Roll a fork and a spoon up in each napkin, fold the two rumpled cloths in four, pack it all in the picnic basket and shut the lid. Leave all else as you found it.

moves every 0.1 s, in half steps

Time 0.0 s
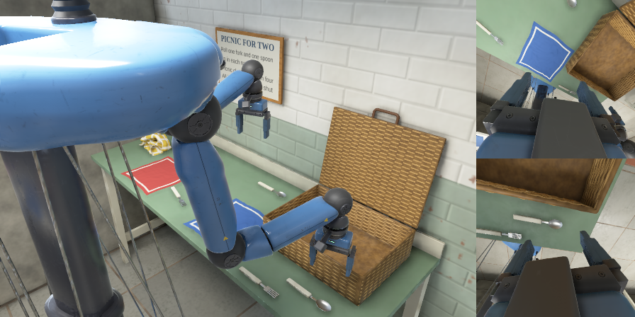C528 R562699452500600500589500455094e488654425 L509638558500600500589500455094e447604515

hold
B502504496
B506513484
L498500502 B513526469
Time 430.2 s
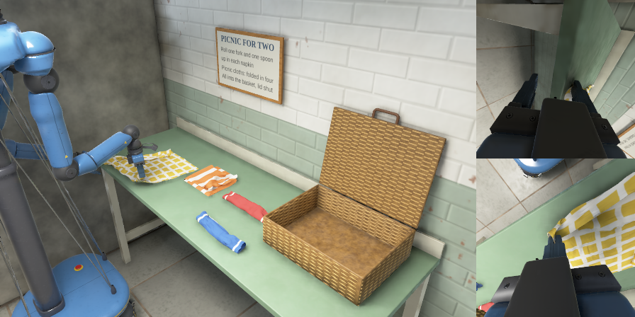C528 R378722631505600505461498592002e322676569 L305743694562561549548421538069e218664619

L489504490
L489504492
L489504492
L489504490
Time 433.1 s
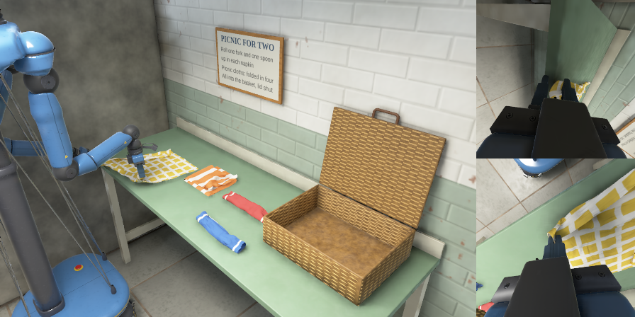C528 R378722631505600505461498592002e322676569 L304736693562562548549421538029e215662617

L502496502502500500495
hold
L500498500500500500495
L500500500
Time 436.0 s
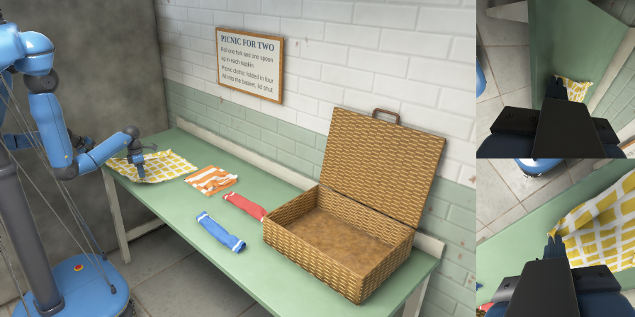C528 R377722631505600505461498592002e322676569 L308725693553574541559433545002e214664623

hold
R504494503500500498500 L504494503
R507486505502500498500 L509484505500500502500
R513474510505500497500 L516470513
R518462513505498493500 L524460518498498502500
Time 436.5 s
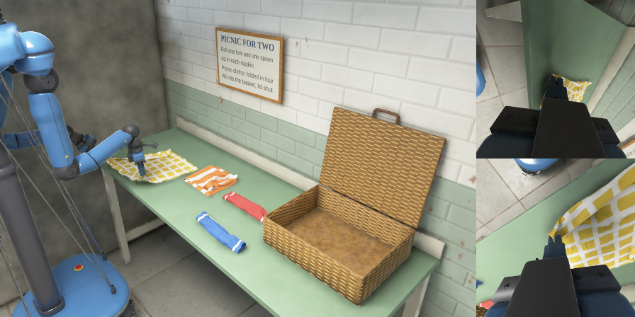C528 R379719633507600507461497592002e323676570 L310722695552575541559433545002e216665624

R522452517507498491500 L529450522497498504500
R525446520510500489500 L535442525499498504500
R527444520510500489500 L536438528499498504500
R529442520508498489500 L536438528499498504500
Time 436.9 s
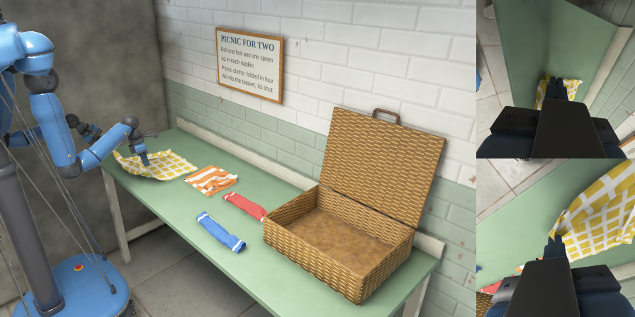C528 R384708637515598514460493591002e325676572 L318709700550576541560435547002e223669630

R527444520508498489500 L534438527499498504500
R527444522510498489500 L534438527499498504500
R527442522510498489500 L536438528499498504500
R527442522510498489500 L536438528499498504500
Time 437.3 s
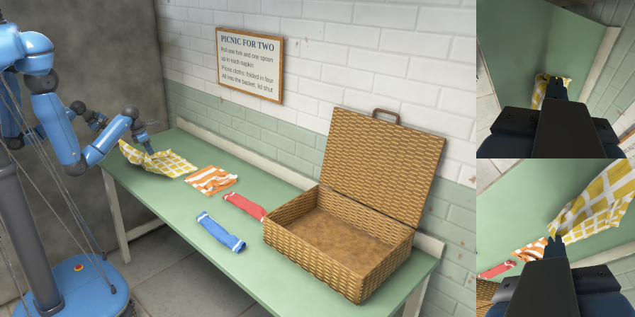C528 R391695642523595521458491590002e330675577 L325695706547578541561437548002e235674639

R529444522510498489500 L538440530
R532444527510498489500 L538442532500498502500
R534444529508498489500 L540442532500498500500
R536444530508498489500 L541442534
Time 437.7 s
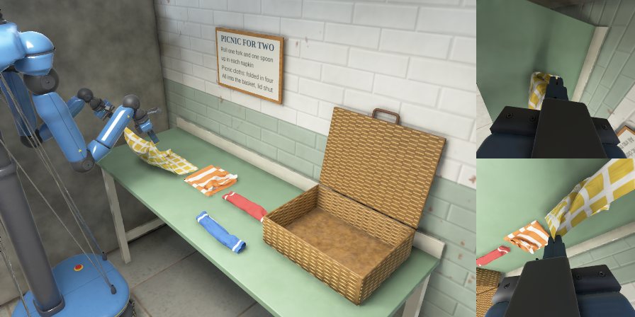C528 R397684647529592527456488589002e335674583 L333684712546579542561438549002e250676649

R538444532510498489500 L541444534500500498500
R540446532510498489500 L541446536503498496500
R540446532508498487500 L541446536503498496500
R540444532508498487500 L541444534503500496500
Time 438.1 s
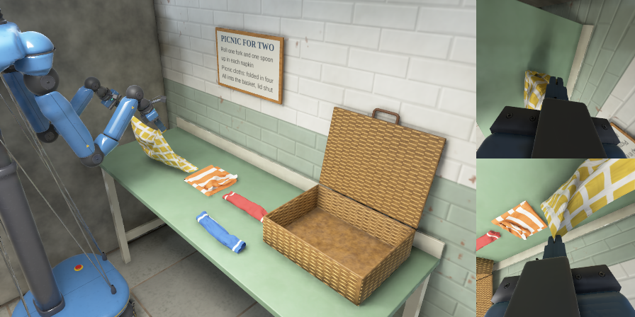C528 R405671654536587533453486587002e343671591 L342672720547577543560437549002e265674659

R537444534510498489500 L541444534
R539444534510498489500 L541444534502500498500
R539444534510498487500 L543444537503498496500
R539444534510498487500 L543446537503498496500
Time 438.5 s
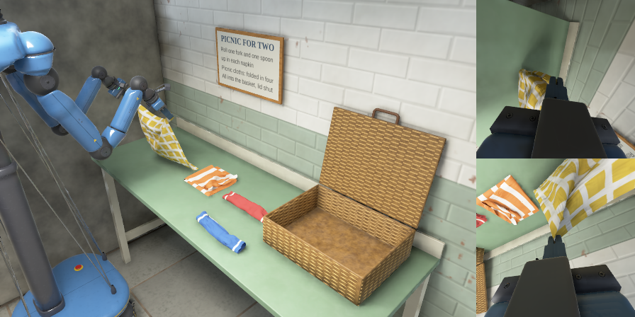C528 R414659662543581540451484586002e350667598 L352659728548576544559435548002e278669670

R541446534510498489500 L543448537503500494500
R543448537510498489500 L543448539505500495500
R543450541510500489500 L545450541507500493500
R545452541510500489500 L545452541507500493500
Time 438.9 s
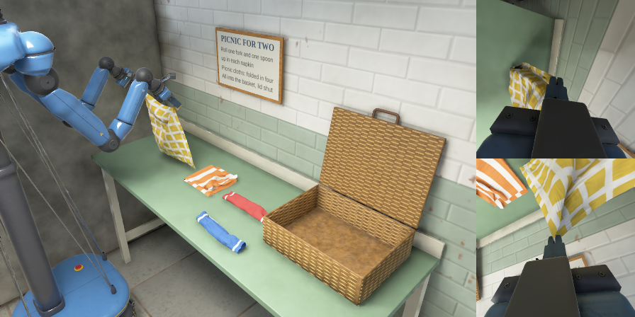C528 R425646671550573546449482584002e357661605 L363646738551572547555430546002e289662678

R541458538508500489500 L541458538505500493500
R534464531507500491500 L534464531505500493500
R521474521505500495500 L523474522
R512484512503500496500 L512484512502500498500
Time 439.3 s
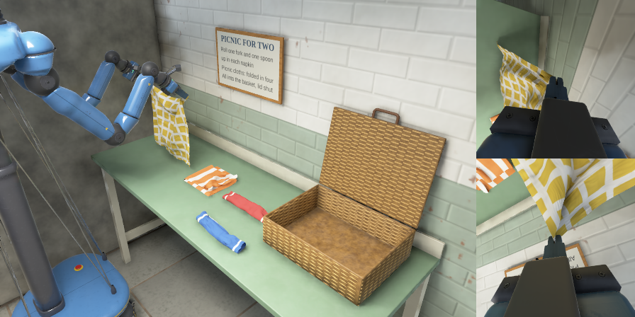C528 R433638678554568550448481583002e362657610 L371639746554568550552427543002e295657683

R505492505 L505490505502500498500
hold
hold
hold
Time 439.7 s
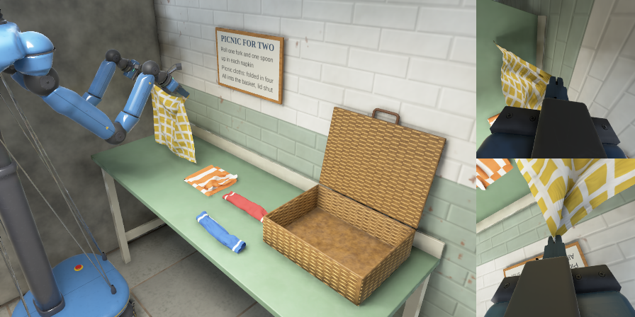C528 R433637679555567550447481583002e363656610 L371638746555567550552426543002e295656684

hold
B501500500
B505500500
R500498500 B510499500
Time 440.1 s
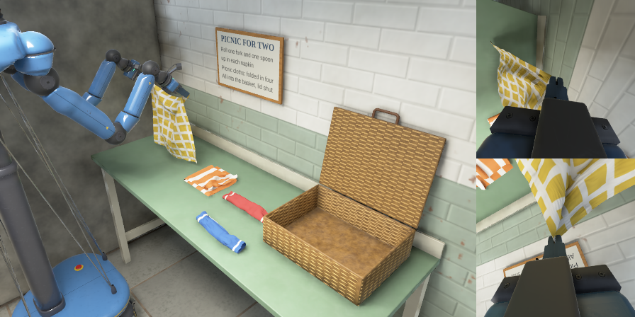C528 R434637679555567550447481583002e363656611 L372637746555567550552426543002e296656684

B516498500
L506504503 B522498500
B526498501
B528497501
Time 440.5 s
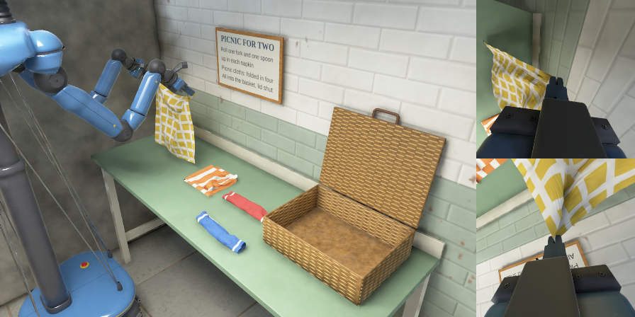C528 R439637683555567550447481583002e370656616 L378637751555567550552426543002e303656689

B528497500
B528497500
B526498501
B522498501
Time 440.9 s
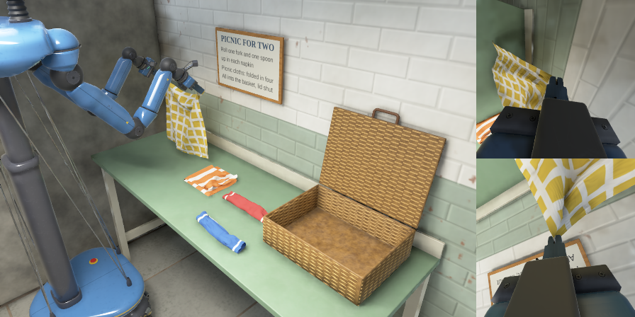C528 R451638693555567550447481583002e381656624 L389638760554567550552426543002e313656697

B518498500
B513499500
B507500500
hold
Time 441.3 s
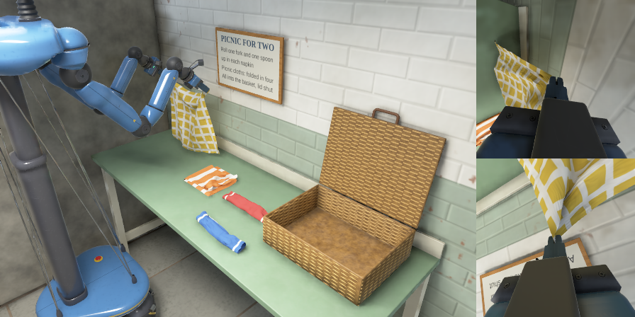C528 R456638697554567550447481583002e385656628 L394638764554567550552426543002e318656701

hold
hold
hold
hold
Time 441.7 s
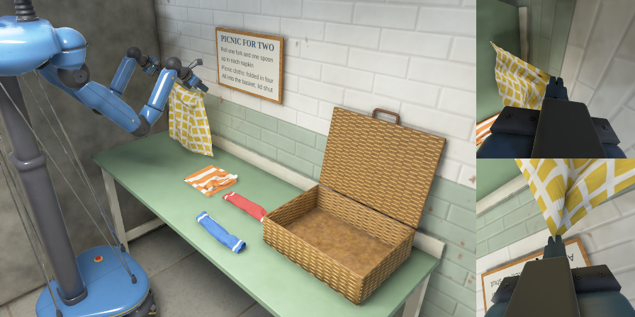C528 R455637696555567550447481583002e385656628 L393637763554567550552426543002e318656701

hold
hold
hold
hold
